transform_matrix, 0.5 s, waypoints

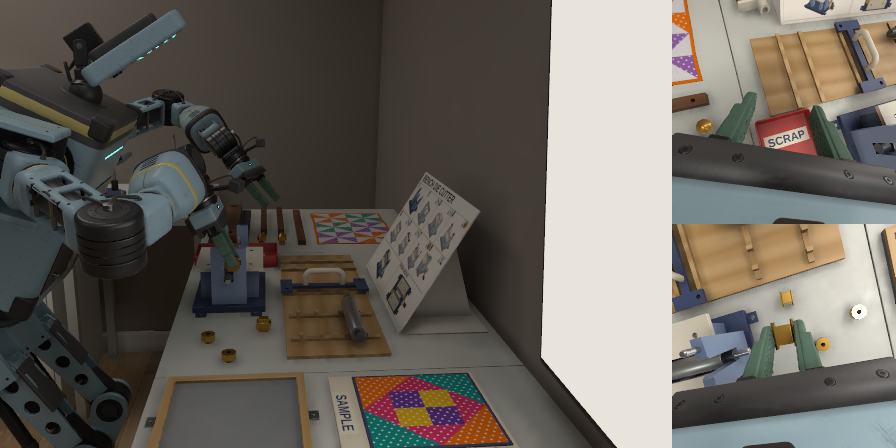R 430 -221 155, 44 -4 -90, -7 -100 1, 23. L 512 242 169, 63 -31 -71, -44 -90 -1, 61. Base. Camera 490 -1409 554, 12 96 -26, 99 -12 2
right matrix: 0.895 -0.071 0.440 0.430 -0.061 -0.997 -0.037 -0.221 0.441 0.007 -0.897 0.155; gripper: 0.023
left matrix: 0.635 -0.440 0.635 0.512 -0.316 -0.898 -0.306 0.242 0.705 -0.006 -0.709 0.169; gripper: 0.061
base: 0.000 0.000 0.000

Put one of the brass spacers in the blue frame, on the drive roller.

right matrix: 0.898 -0.014 0.440 0.416 -0.009 -1.000 -0.013 -0.125 0.441 0.008 -0.898 0.199; gripper: 0.000
left matrix: 0.635 -0.440 0.635 0.512 -0.315 -0.898 -0.307 0.242 0.705 -0.005 -0.709 0.169
